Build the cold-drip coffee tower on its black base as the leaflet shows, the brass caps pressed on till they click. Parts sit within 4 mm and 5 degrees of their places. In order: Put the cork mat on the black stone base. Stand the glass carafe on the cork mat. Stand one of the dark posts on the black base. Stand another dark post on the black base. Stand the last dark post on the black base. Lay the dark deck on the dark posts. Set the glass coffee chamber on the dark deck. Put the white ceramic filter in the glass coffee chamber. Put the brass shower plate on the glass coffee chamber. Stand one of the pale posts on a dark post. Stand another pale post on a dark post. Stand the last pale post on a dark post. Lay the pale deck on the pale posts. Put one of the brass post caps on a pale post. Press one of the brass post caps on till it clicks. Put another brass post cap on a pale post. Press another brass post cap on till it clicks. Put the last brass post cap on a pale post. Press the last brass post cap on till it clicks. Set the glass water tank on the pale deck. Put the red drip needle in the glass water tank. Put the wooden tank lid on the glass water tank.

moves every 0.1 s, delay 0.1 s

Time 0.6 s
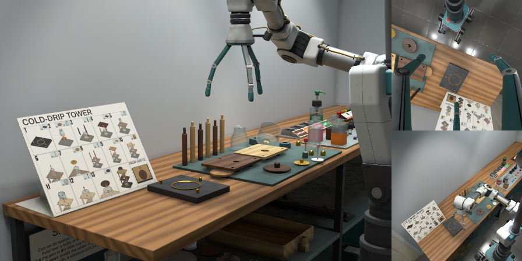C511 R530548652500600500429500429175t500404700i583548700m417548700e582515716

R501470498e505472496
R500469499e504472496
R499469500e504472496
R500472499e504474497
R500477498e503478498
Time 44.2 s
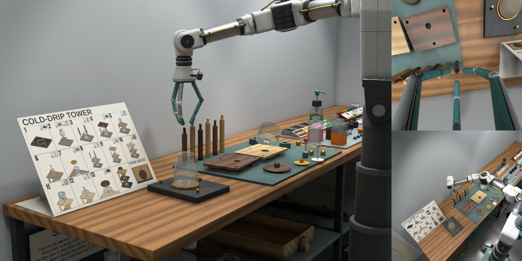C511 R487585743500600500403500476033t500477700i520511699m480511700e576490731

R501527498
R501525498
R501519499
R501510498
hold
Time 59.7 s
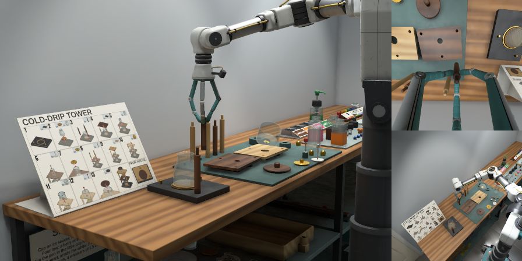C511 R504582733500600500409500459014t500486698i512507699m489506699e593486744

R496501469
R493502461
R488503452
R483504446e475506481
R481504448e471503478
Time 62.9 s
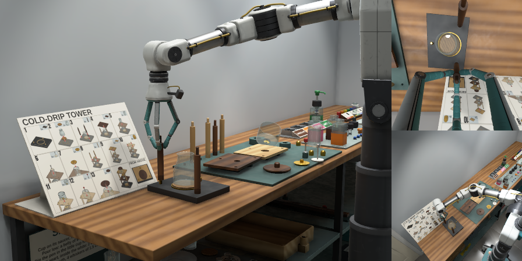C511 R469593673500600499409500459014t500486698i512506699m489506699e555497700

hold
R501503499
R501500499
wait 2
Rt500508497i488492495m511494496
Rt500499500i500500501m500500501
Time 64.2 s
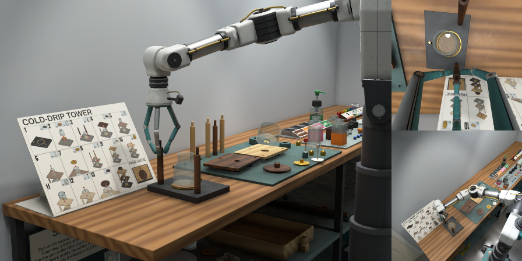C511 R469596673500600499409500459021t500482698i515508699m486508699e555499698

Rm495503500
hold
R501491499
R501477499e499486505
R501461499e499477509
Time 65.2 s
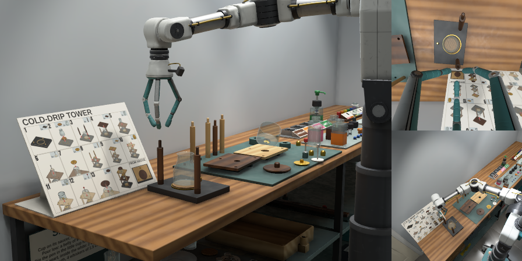C511 R470573675499600500409499459033t500477699i520512699m480512699e556486705

R512472523
R511479523
R513485526
R516486535
R522490547
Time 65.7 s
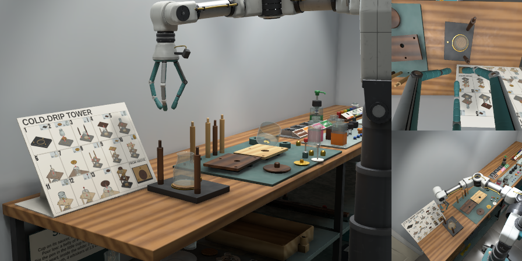C511 R475562686500600500409499459033t500477699i520512699m480512699e561480715

R525495556e528495535
R527502559e529498533
R527508559e530502531
R526512557e530505528
R526515557
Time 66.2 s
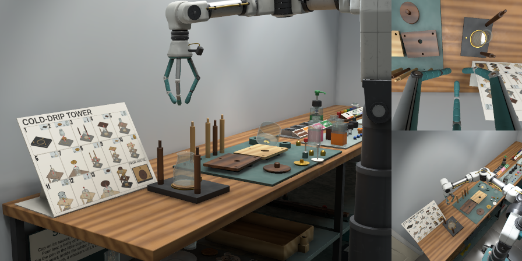C511 R486562712500600499409499459033t500477699i520512699m480512699e574478730

R526515558
R527516558
R527515558
R527515558e523507516
R526514558e520504513
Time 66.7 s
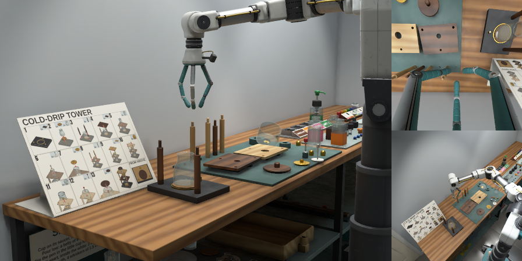C511 R497569738500600499409500459033t500477699i520512699m480512699e588482741

R526513558
R526513558501500500500
R526515558
R526515557
R526514556
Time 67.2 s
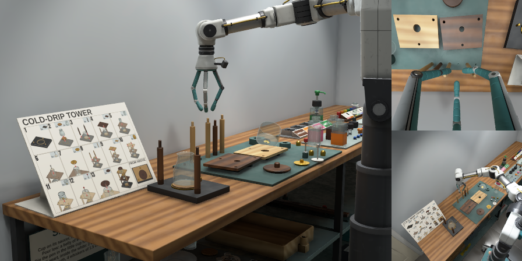C511 R509577766500600499409500459033t500477699i520512699m480512699e597485746

R523514547
R517515535e497509499
R510513521
R505507509
hold
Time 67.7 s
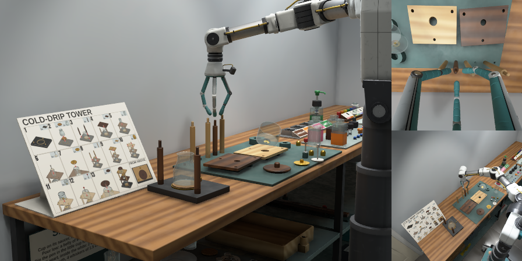C511 R517584784500600499409500459033t500477699i520512699m480512699e599489747

hold
hold
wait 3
R501498497
hold
hold
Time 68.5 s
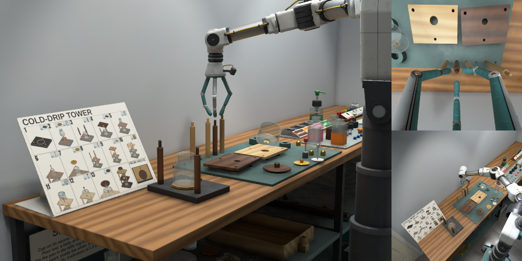C511 R517584784500600500409500459033t500477699i520512699m480512699e600489747

hold
R500508498
R500518499
R500526498
R501526499
R501525498
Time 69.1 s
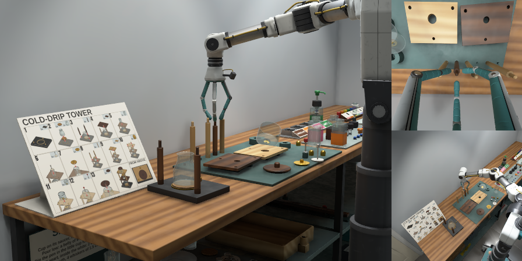C511 R516589784500600500409500459033t500477699i520512699m480512699e598492746

R501522498
R501514498
hold
hold
hold
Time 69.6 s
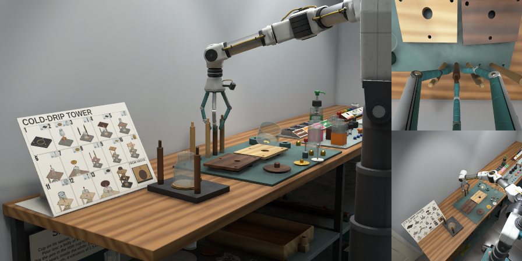C511 R516598784500600500409500459033t500477699i520512699m480512699e596497744

hold
hold
hold
R502498498
hold
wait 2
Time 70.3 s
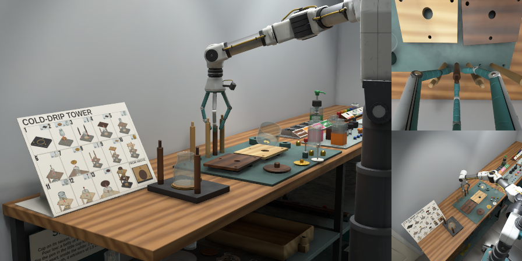C511 R517598784500600500409500459033t500477699i520512699m480512699e596497744

Rt500502500i498499500m502499500
Rt500505500i496498500m503498500
Rm503498500
Rt500505500i496498500m503498500
Rt500505500i496498500m503498500
Ri496498500m503498500
Rt500505500i496498500m503498500
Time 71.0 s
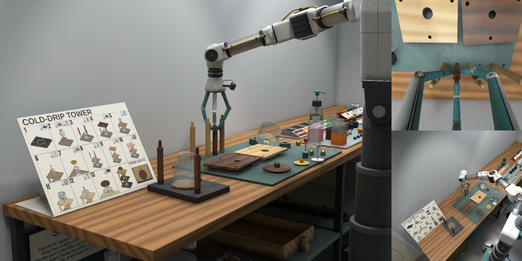C511 R517598784500600500409500459021t500484699i514509699m484509699e596497744

Rt500505500i496497500m504498500
Rt500503499i496497499m504498499
Rt500509496i487492494m514492495
Rt500516493i478487490m522487490
Rt500518493i477486489m524486489
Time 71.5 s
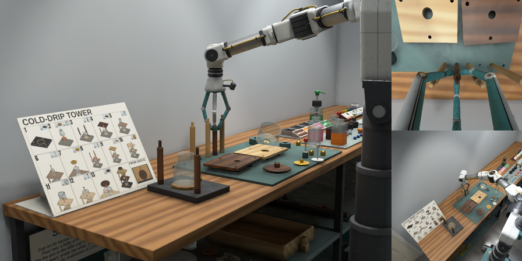C511 R517598784500600500409500459015t500487699i512507699m486508699e596497744

R501497498
R501490498t500516494
R501483499m523487490
R501478499i477487490e499489502
R501479498
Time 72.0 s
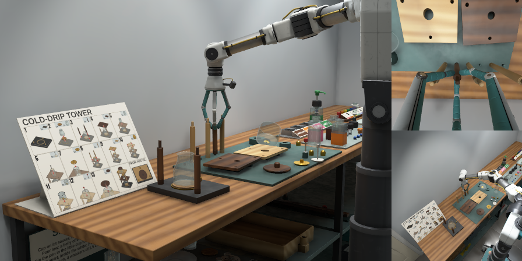C511 R517596784500600500409500459014t500489698i511507699m487507699e597496745

R501485498
hold
hold
hold
hold
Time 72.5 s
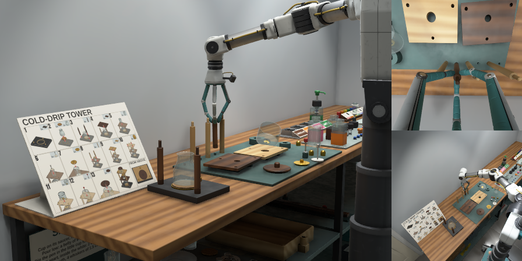C511 R516591784500600500409500459014t500489698i511507699m487507699e598492746

R501485497
R501471496
R501455493
R500445488
R499439485e508474506
R499438482e507472504
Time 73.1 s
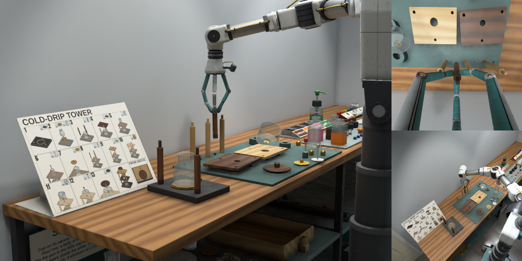C511 R516578782500600500409500459014t500489698i511507699m487507699e601486748

R499446480i477488489m524488489e505476503
R498455479
R499474478
R498486478
R497500471
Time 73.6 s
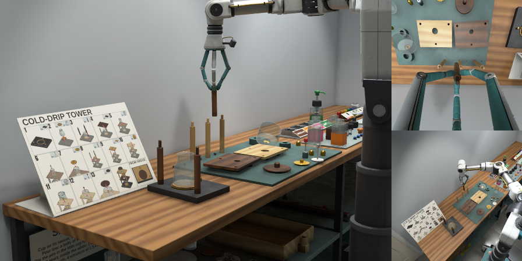C511 R515556774500600500409500459014t500489698i511507699m487508699e605476750

R496508462
R495515451e499505500
R494519444499500501500e497506499
R494521440
R494521439
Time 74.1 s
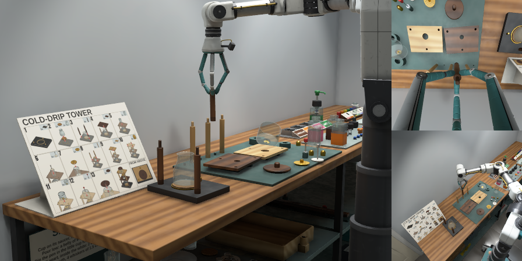C511 R513560757500600500409500459014t500489698i511507699m487508699e605477750

R493521439
R493521439
R493521439e484510492
R494520439499500501500e482509491
R494521439e480511489
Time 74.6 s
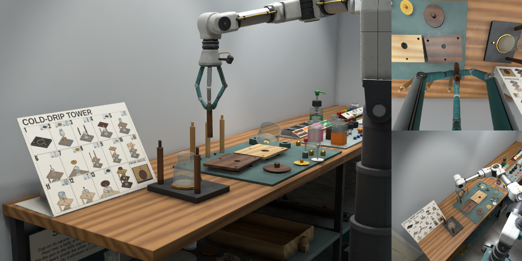C511 R510571730499600500409499459014t500489698i511507699m487508699e600482748

R494521439e480512488
R493521439e476512485
R493521439
R494521440500500501500
R494519443
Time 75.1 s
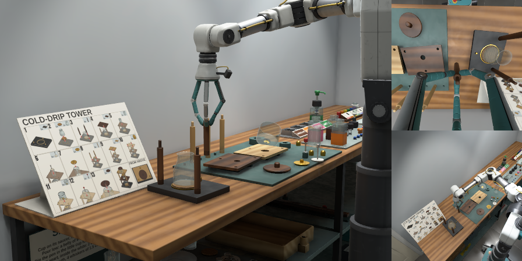C511 R507581703499600499409498459014t500489698i511507699m487508699e589487741

R495516451
R496512462
R498507477
hold
hold
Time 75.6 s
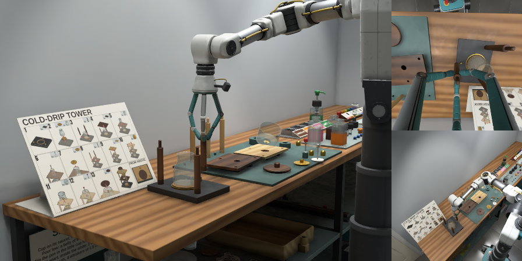C511 R504588684498600499409498459014t500489698i511507699m487508699e580493734

R501499499
hold
Rt500515494i476488489m525488489
hold
hold
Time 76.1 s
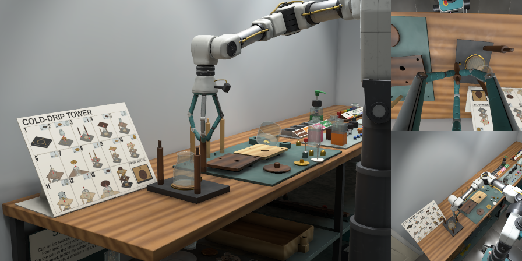C511 R504588683498600499409497459014t500489698i511507699m487508699e580493734

R500499499
hold
R500499499
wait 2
R496503494500499501500
R493507489
R493511488
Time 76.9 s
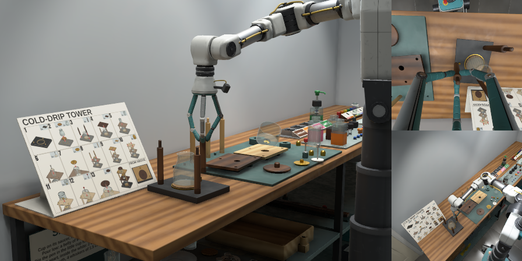C511 R503589683497600499409497458014t500489698i511507699m487508699e580493733

R496513492500500501500
R499514496e498505497
R500514498t500514495e499504498
R500509499e500504499
hold
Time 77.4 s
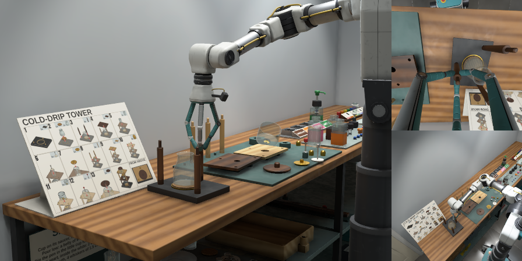C511 R502595680496600499409496458014t500489698i511507699m487508699e577496731

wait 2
Rt500507498i487494495m513494495
Rt500499500i500500501m500500501
Ri501500500m499500500
Rt500499500i501501500m499501500
Rt500498500i501501499m499501499
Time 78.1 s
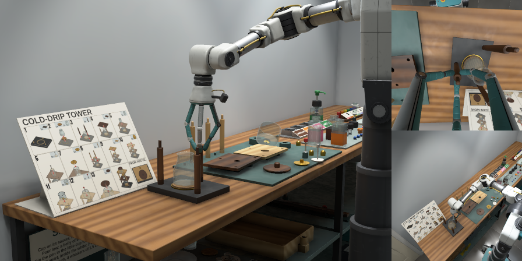C511 R501596680496600498409496458017t500487698i513508699m485509699e577497730

Rt500497500i502501500m498501500
R501499498t500492500i506503500m495503500
hold
Rt500494501
Ri502501500
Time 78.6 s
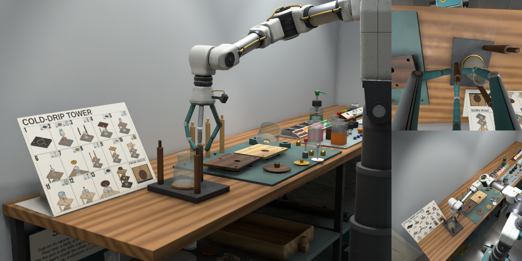C511 R501596680496600498409496458031t500479698i519511699m480512699e577497730

R501492499
R501480499
R500470499
R500467499
R501473499
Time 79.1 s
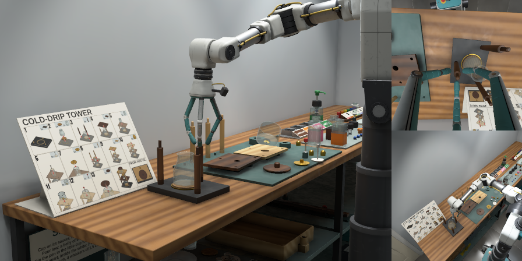C511 R501589680496600499409496458034t500477699i520512699m480512699e578494731

R500484498
hold
hold
hold
hold
R501499499
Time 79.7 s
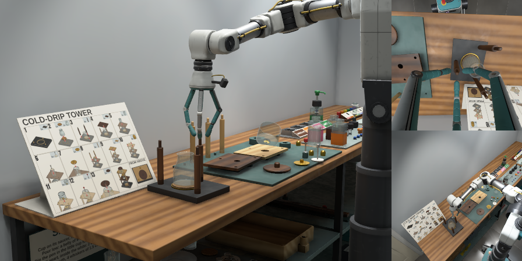C511 R501584680496600499409496458034t500477699i520512699m480512699e578491732

R503497505t500494500i505503500m495503500
R507494516t500488500i510505500m490506500
R511492527500501499500t500484500i514508500m486508500e518492516
R514492534t500483500i515508500m485508500e521491518
R513494532500501499500t500483500i515509500m485508500
R511497526t500484500i515509500m485509500
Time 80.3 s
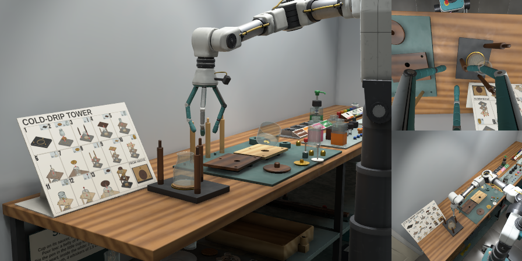C511 R505582688497600498409496459068t500459700i535520699m465520699e583489737

R510503524t500485500i514508500m487508500
R511511527501501499500t500491500
R514522533
R516531538501501499500
R516537541501501499500e519514509
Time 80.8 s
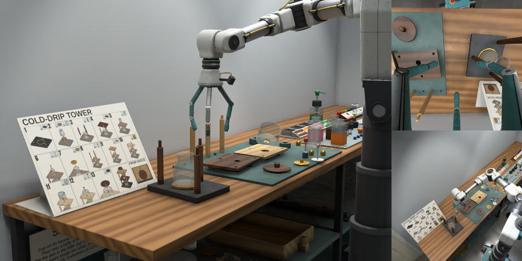C511 R510585702498600499408498460109t500439700i553531699m448530699e591490742

R516540541e519514508
R516540541501501499500e516514506
R516540539m499500500
R515535536501501499500
R512529529
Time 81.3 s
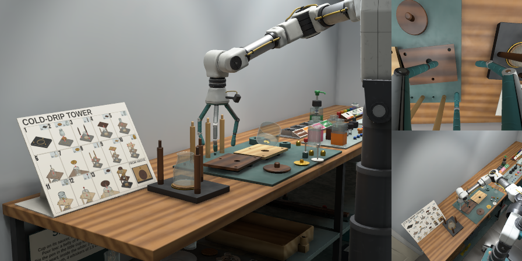C511 R517603721500600499408499461109t500439700i553531699m447530699e599496746

R508519519
R504509509
hold
hold
hold
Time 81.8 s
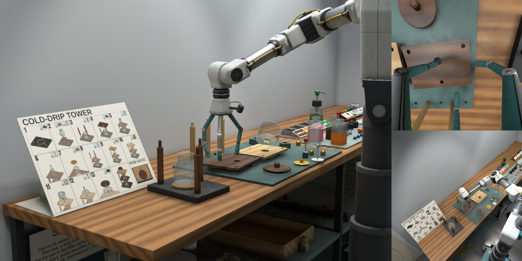C511 R520612730500600500408500462109t500439700i553531699m447530699e602500746

R501508499
R501517499
R501523499501499500500
R500521499
R501513498
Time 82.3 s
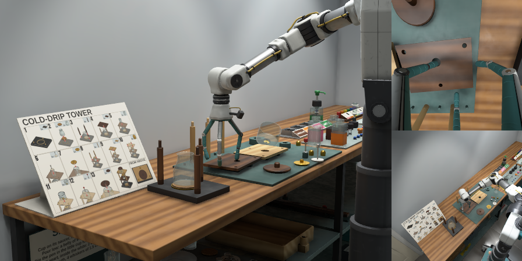C511 R520618730500600500408500461109t500439700i553531699m447530699e601503745

R501505498
R501500499
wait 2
Rt500503500i497498500m503499500
Rt500505500i496497500m505498500
Rt500505500i496497500
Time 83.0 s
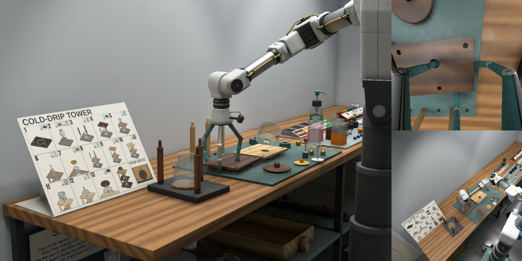C511 R520621730500600501408500461108t500440700i553530699m447530699e600505744

Rt500505500i495497500m505497500
Rt500505500i495498500m504497500
Rt500501500i495498500m500499500
Rt500509499i489493499m512493499
Rt500519498i477486497m525486497
R501497499t500528496i467480494m535480494
R500491499i467480494e501494502
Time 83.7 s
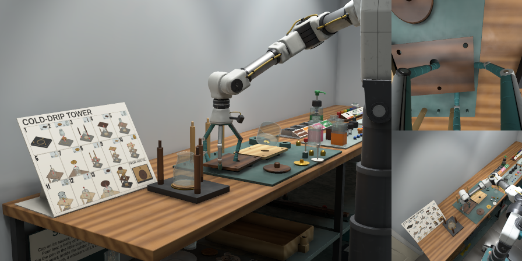C511 R520621730500600501408500461094t500447699i546527699m454528699e600505744

R500483499e503489504
R500478498t500525497i467479494m532479494
R500478498500500500500
R501485498
hold
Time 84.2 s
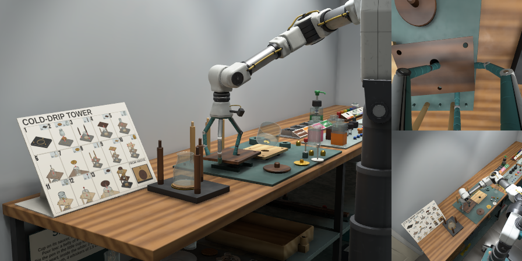C511 R520614730500600500408500461093t500448699i546527699m455528699e601501746

R501496499
hold
hold
R496492496500505499500
R492485493500510500500
R487476489501515500500
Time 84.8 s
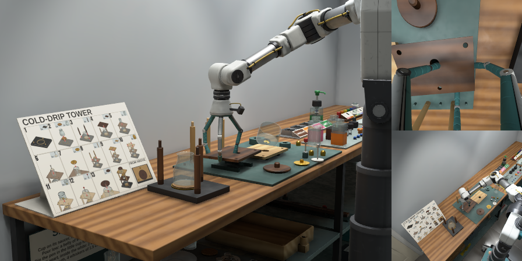C511 R520613730500600500407500462093t500448699i546527699m455528699e602500746

R485471487501518500500
R483467485501521500500
R482466485500522499500e486488495
R482466485500522499500m531478494e484487494
R482467486500522499500e485487494
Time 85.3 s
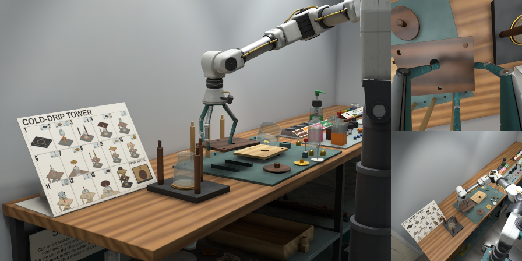C511 R513601725500600500401500490093t500448699i546527699m455528699e597496745

R482467485500522500500e486488494
R482466486500522500500
R482465485500521500500i469478494m532479494
R482466486501521500500
R482466485501522500500
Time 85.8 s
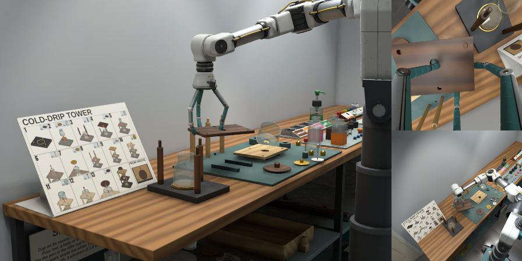C511 R505587719500600500403500524093t500448699i546527699m454527699e591491742

R482467485500522499500
R482467485500522499500
R482466485500522500500e483486489
R483467486500522500500e484486489
R482466486500522500500e484484488
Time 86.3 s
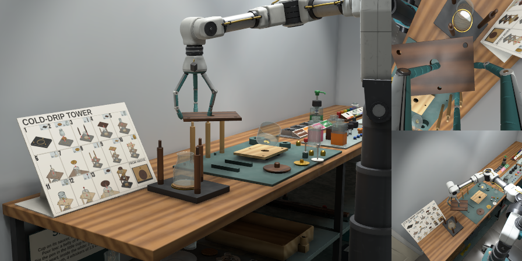C511 R496572713501600500417501555093t500447699i546527699m454527699e583485737

R482467486500522500500
R482467485500522500500
R483471485500522500500
R483476485500522500500
R483485485500521499500
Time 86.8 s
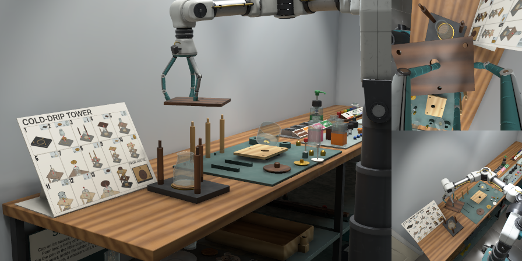C511 R488558707500600500441500581093t500447699i546527699m454527699e576479732

R482492486500521500500
R484497488501518500500
R488499489501516500500
R491501491500512500500
R493506493500510500500
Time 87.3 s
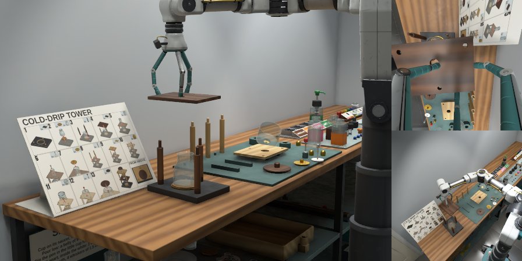C511 R480555702501600500468500595093t500447699i546527699m454527699e569478724

R496518495e494508493
R499531497e496514495
R501544498e498522496
R501550499e498527495
R501548498e499528494
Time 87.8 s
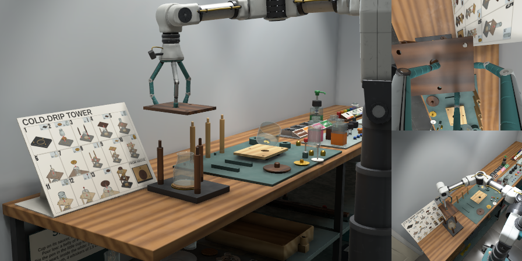C511 R478565700501600500476500597093t500447699i546527699m454527699e567482722

R501538498e498522494
R501521498i469477494m531478494
hold
R501500499
hold
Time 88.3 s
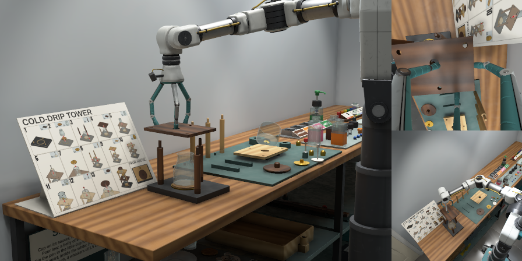C511 R478581700501600500476500597093t500447699i546526699m454527699e566490720

hold
R505499488499501500500
R511500477
R516502465
R518502460
R517503462
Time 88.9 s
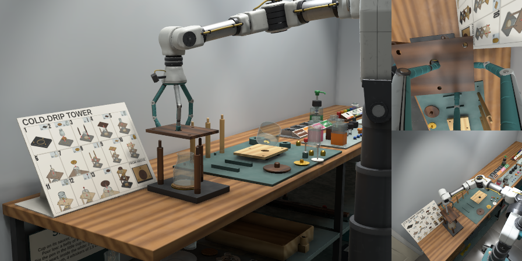C511 R481582694501600500477501597093t500447699i546526699m454527699e567491721

R514502469e499500499
R509501480
hold
hold
hold
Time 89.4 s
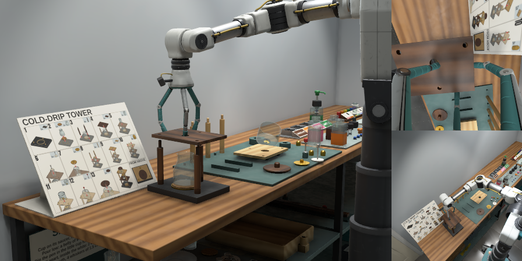C511 R486583682501600500477500597093t500447699i546526699m455527699e567491721

R501504499
R501510499
R501514499500500499500
R501514499
R501513499
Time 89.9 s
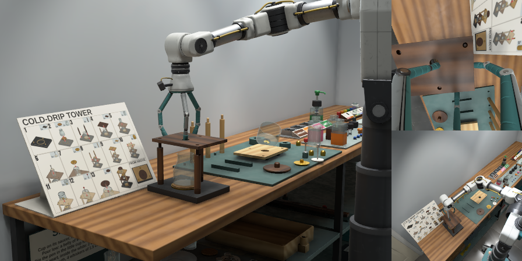C511 R486587682501600500477501597093t500447699i546526699m455527699e567493720

R501513499
R501508499
hold
hold
hold
hold
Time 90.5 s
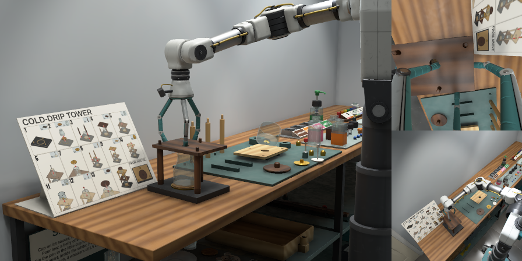C511 R486591682501600500477501597093t500447699i546526699m455527699e567496719

R500500499t500519498i476483496m523483496
Rt500507500i492494500m508494500
Rt500499500i501500500m500501500
Ri501501500m499501500
Rt500499500i501501500m499501500
Rt500499500i502501500m498501500
Rt500495500i505502500m495502500
Rt500493500i505503500m495503500
